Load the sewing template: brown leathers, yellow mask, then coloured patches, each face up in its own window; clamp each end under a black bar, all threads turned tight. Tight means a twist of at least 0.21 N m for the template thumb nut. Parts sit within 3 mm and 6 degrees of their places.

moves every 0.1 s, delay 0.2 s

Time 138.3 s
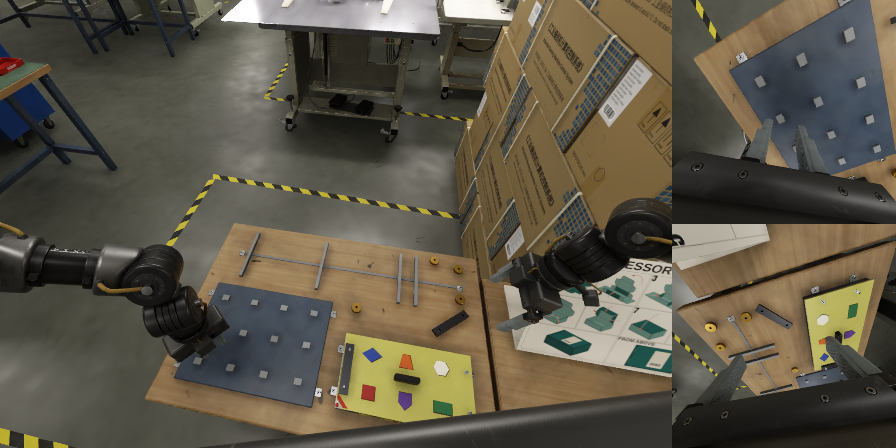C551 R588661320469595500485495401110e649570280 L428680301500600500576500565031e375579299 E494552

R486517503505469491500e477504535
R491514504505471491500e477500533
R495510506505474492500e479496529
R498507507504477492500e481496525
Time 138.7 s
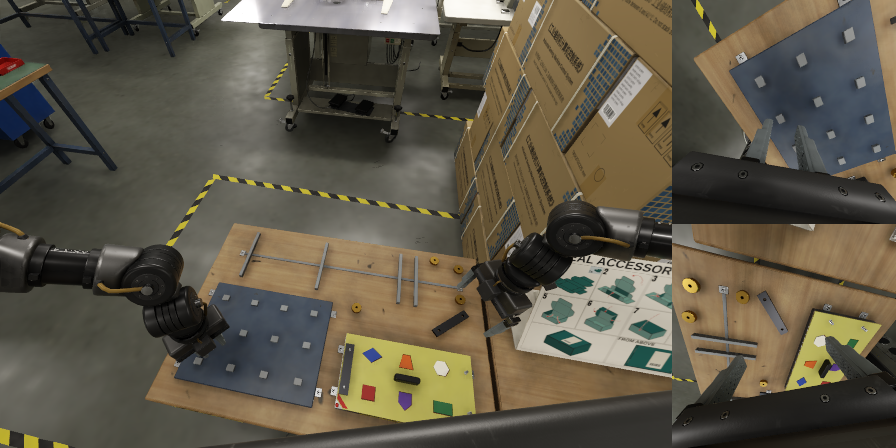C551 R579670320482598496531502405110e639574296 L428680301500600500576500565031e375579299 E494552

R500505507503480493500e483495521
R501504506503484493500e485495518
R502502505502487495500e489495513
R502501504502490496500e491496510
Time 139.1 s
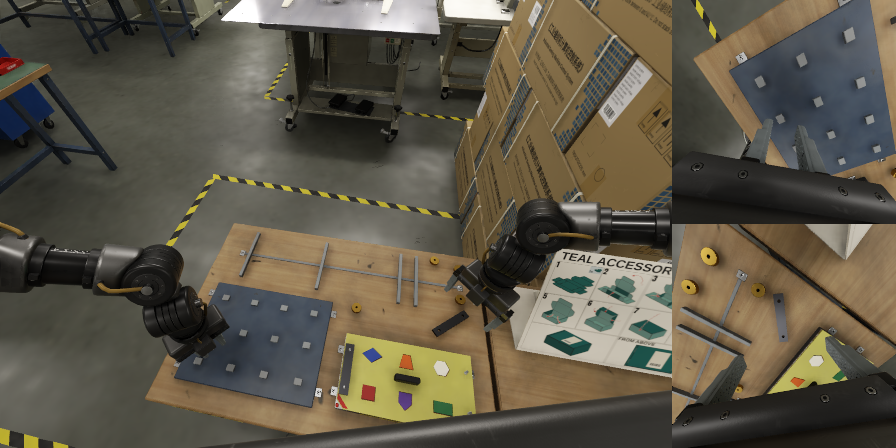C551 R578673323494600498561502421110e631572306 L428680301500600500576500565031e375579299 E494552

hold
R500500501501498499500
hold
hold
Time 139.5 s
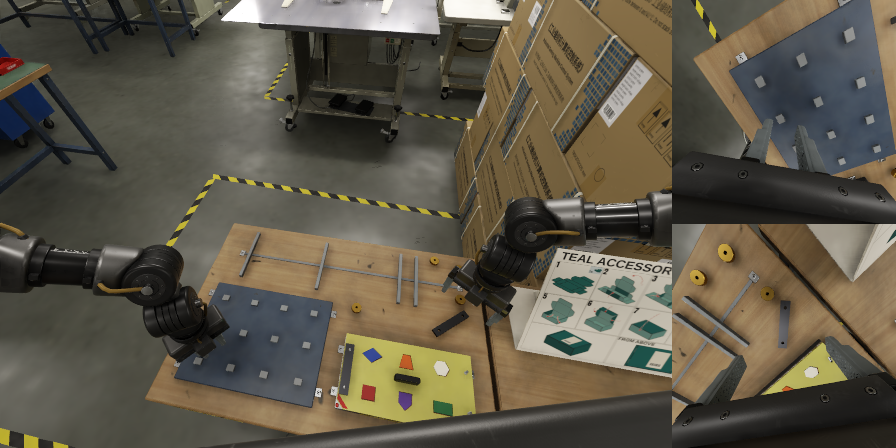C551 R579674325500600500572500430110e628570310 L428680301500600500576500565031e375579299 E494552

R500507500500503500487
R500516500499507500460
R500528500499512500460
R500538500500516500460
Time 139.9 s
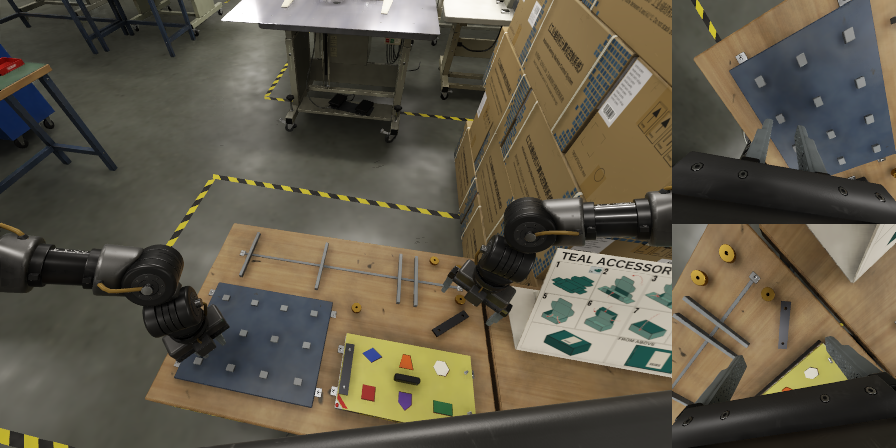C551 R579675325500600500571500430109e627571310 L428680301500600500576500565031e375579299 E494552

R501542499500517500460
R501541499500516500469
R500531500500511500500
R500521500
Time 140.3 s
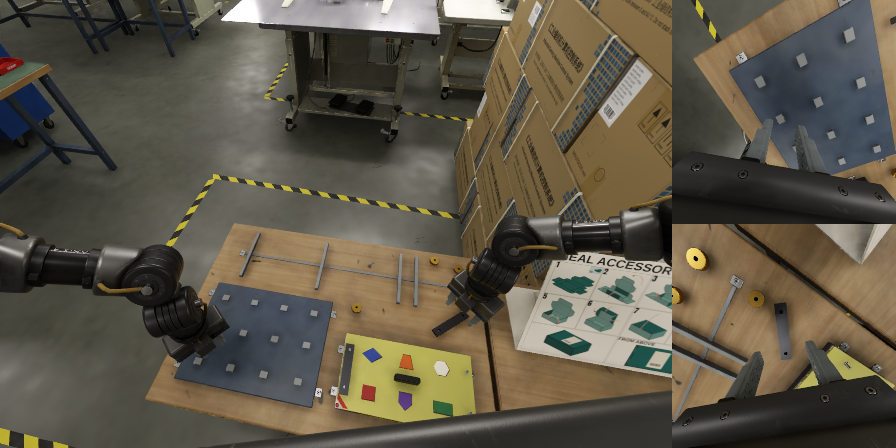C551 R579689325500600499556499417052e624580310 L428680301500600500576500565031e375579299 E494552

R500509500501501500500
hold
R500500500
hold
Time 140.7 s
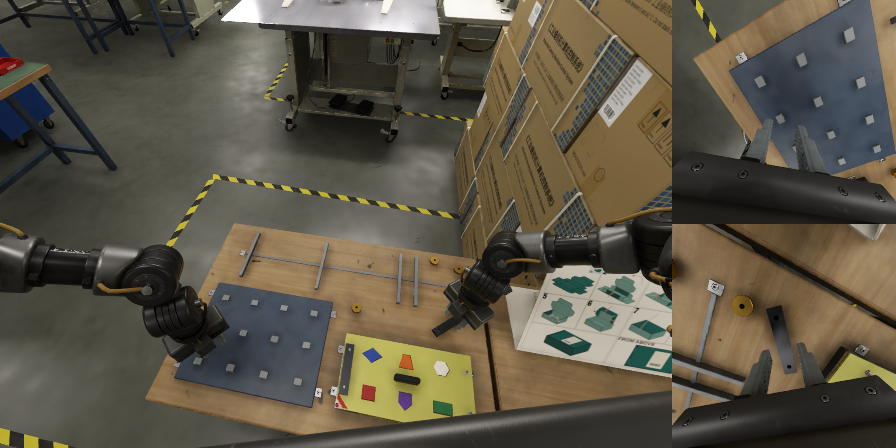C551 R579698325500600499548499412035e622586309 L428680301500600500576500565031e375579299 E494552

hold
R500507500
R500515500e493506503
R500519500e491509503
R500517501
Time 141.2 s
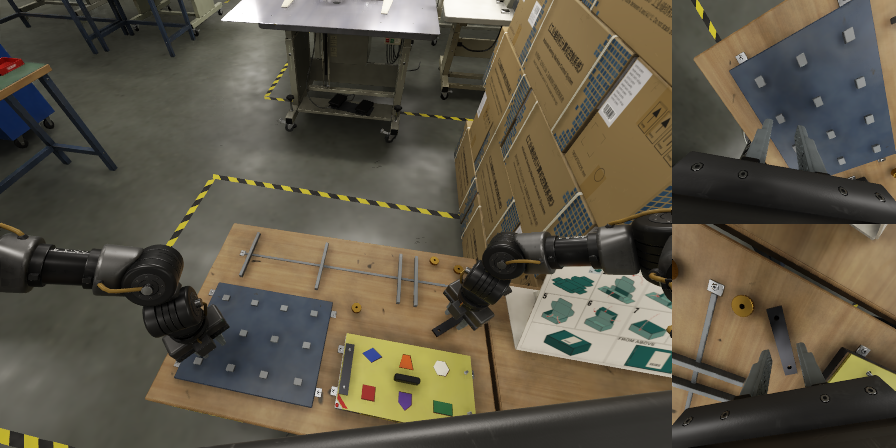C551 R579699325500600500548500412035e621587309 L428680301500600500576500565031e375579299 E494552

R500511500
hold
hold
R500500499500500500477
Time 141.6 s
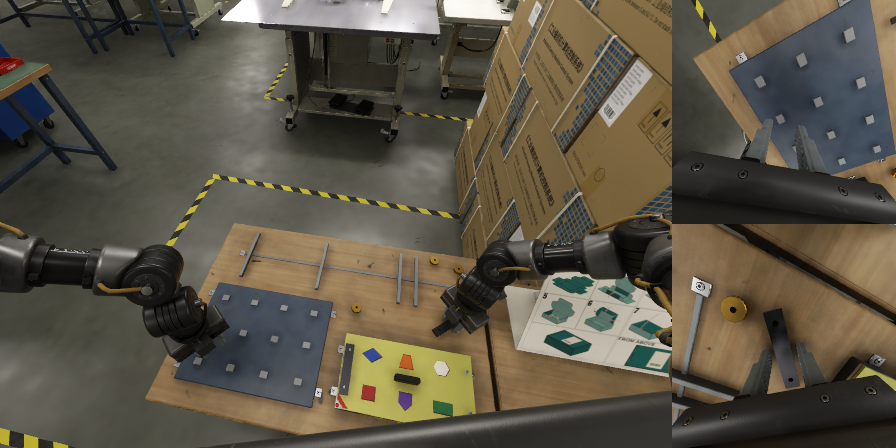C551 R579706325500600500548500412035e618590310 L428680301500600500576500565031e375579299 E494552

hold
R500500500
hold
hold
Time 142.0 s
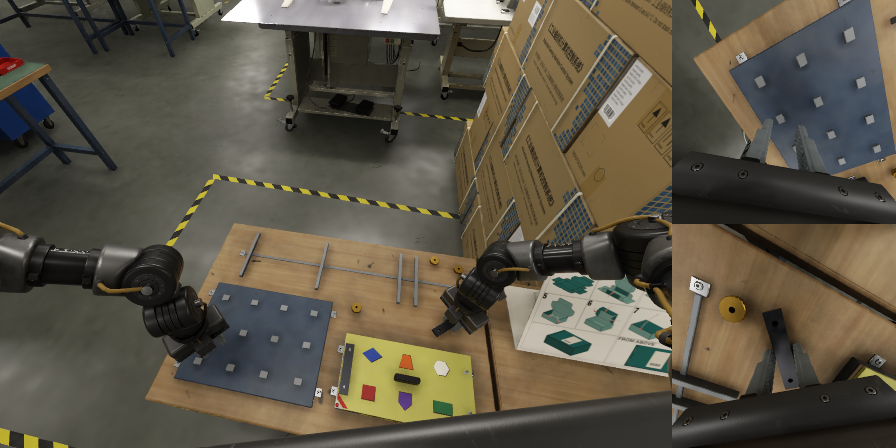C551 R579706325500600500548500412021e618591310 L428680301500600500576500565031e375579299 E494552

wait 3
R500492500
R499484498500497500500
R498475487500489500500
R496471472500479500500
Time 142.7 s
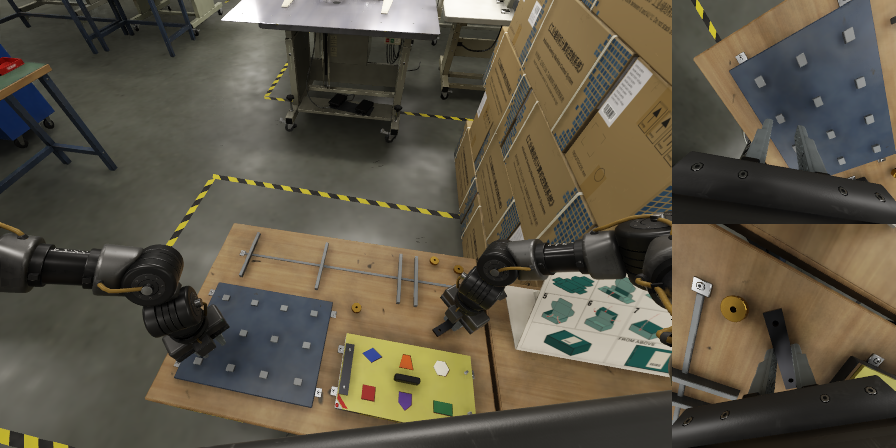C551 R579704325500600500548500412022e619590310 L428680301500600500576500565031e375579299 E494552

R493472457500471500500
R492477448500468500500
R490484441499466500500
R490491440499467500500e502506495
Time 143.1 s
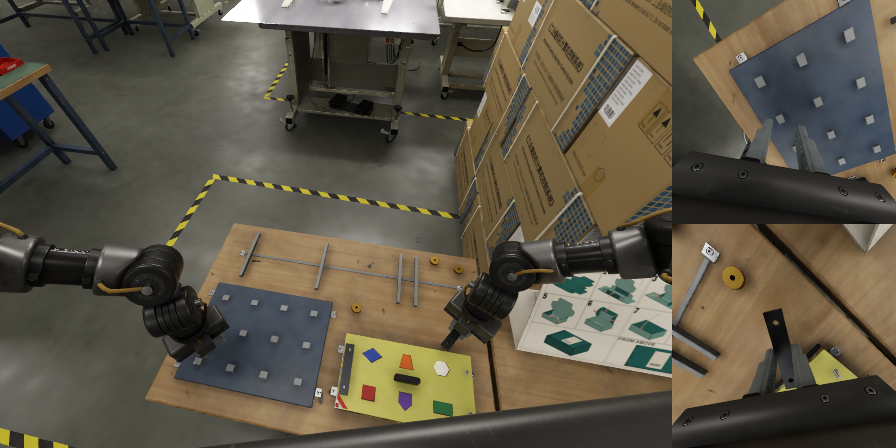C551 R577694313500600500572500431022e624584308 L428680301500600500576500565031e375579299 E494552

R491496445499469500500e499510496
R492499454500473500500e498513495
R495505472500482500500e498512496
R498510487500490500500
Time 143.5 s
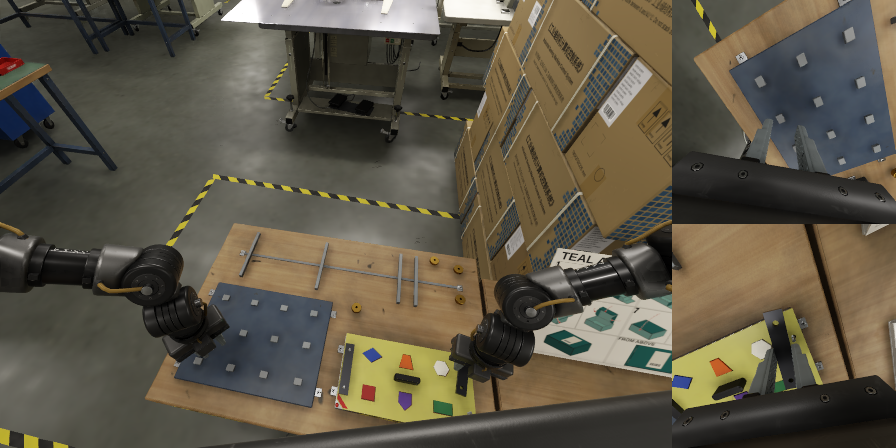C551 R573690290500600500595500469022e626586306 L428680301500600500576500565031e375579299 E494552

R500508497
hold
hold
hold
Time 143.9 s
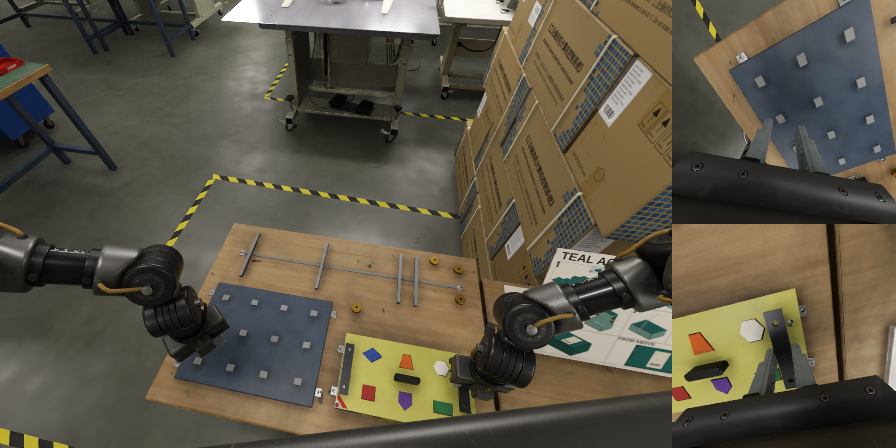C551 R572693285501600500598499482022e625590304 L428680301500600500576500565031e375579299 E494552

hold
R502500498
R504501497
R505501496
R504501496
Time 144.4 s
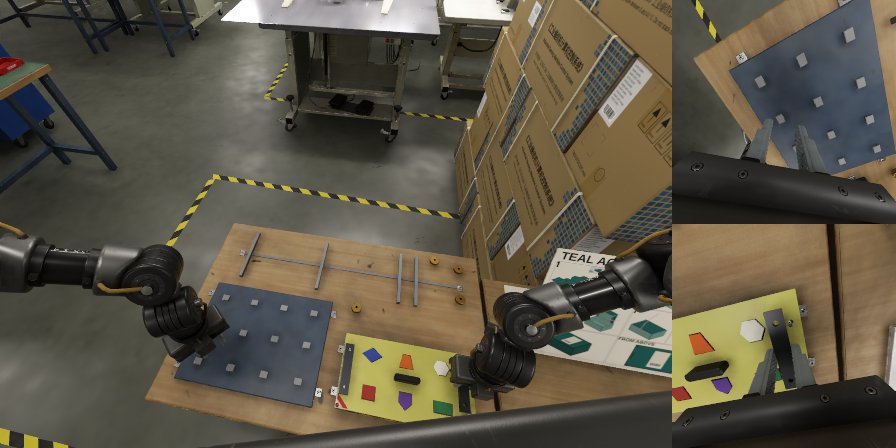C551 R573693285500600500598499482022e625590304 L428680301500600500576500565031e375579299 E494552

R504501495
R504501495
R504502496
R504503497e506502492
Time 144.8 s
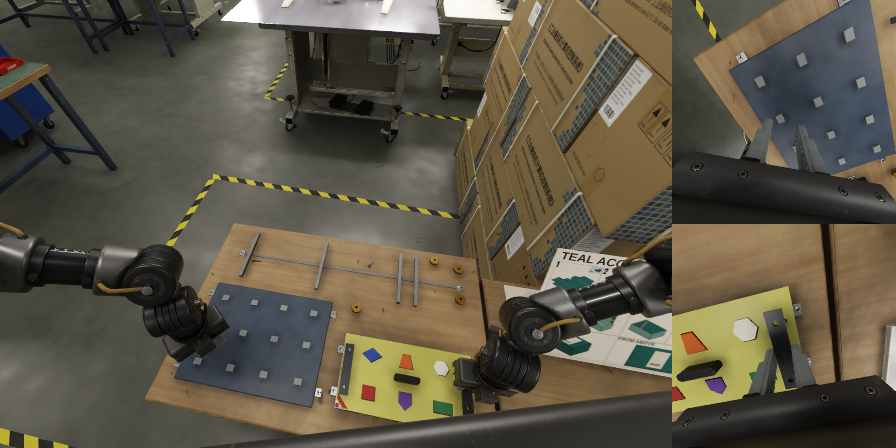C551 R574694283501600500598499482022e627590302 L428680301500600500576500565031e375579299 E494552

R503504498e505504491
R501505498e503505492
R500505500e501505495
R500506500e501505496
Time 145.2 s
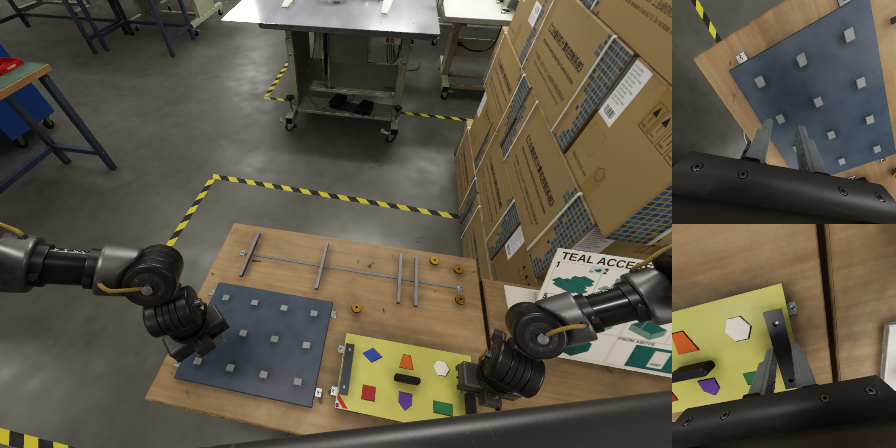C551 R576695282501600500598499482022e629591299 L428680301500600500576500565031e375579299 E494552

R500505501
R500506500500500500510
hold
R500502499
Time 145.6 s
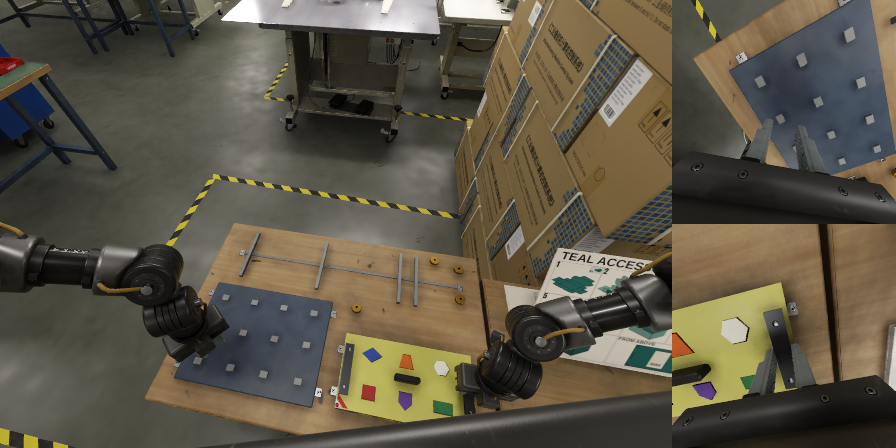C551 R576697282501600500598499482022e629593297 L428680301500600500576500565031e375579299 E494552

hold
hold
hold
R500493500
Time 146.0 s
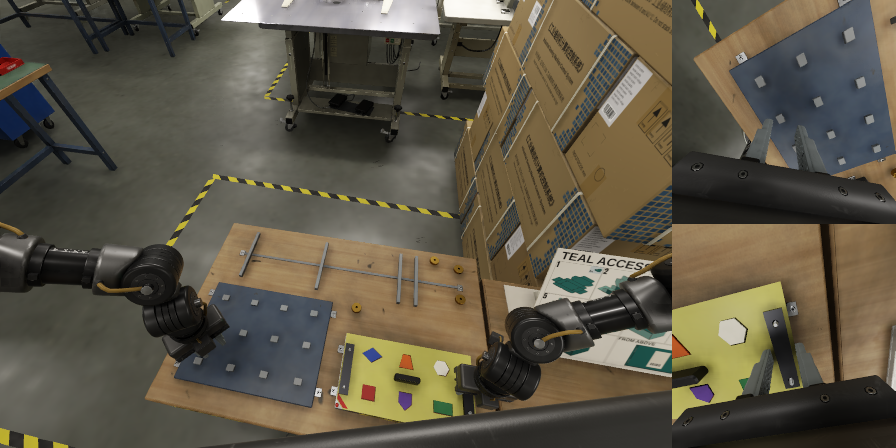C551 R576699282501600500598499482032e629594297 L428680301500600500576500565031e375579299 E494552

R500486503
R503481514500499500500
R506481527500497500503
R510488542500496500500
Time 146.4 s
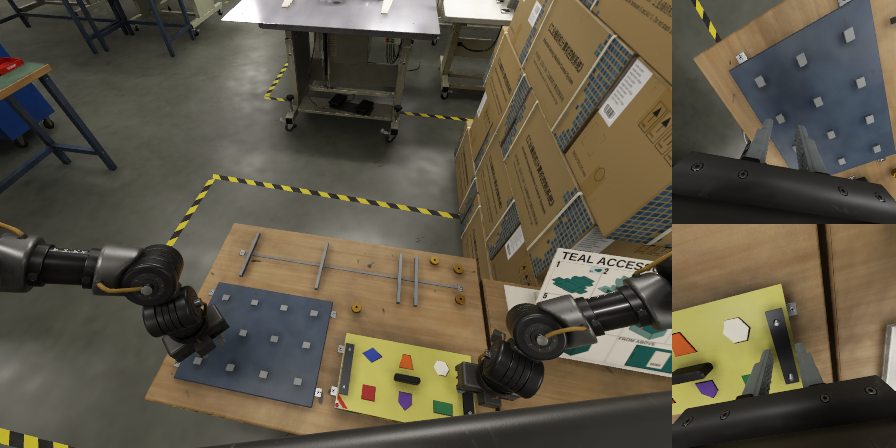C551 R576695282500600500598500482032e630592297 L428680301500600500576500565031e375579299 E494552

R512495553500495500503
R513500557499495500500e496483514
R513502558500495500500e493486515
R513503557500495500500
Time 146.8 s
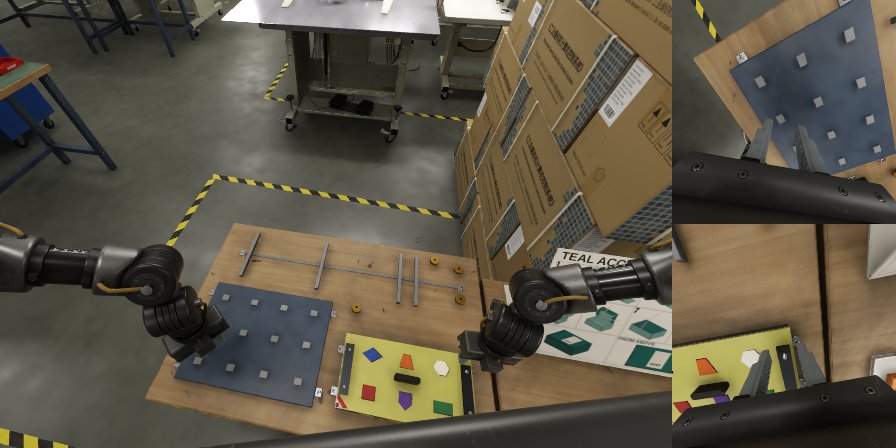C551 R580691300500600500599500488036e631584300 L428680301500600500576500565031e375579299 E494552

R513503558500495500503
R512502558500495500500
R513503556501496500500
R511506549501496500500
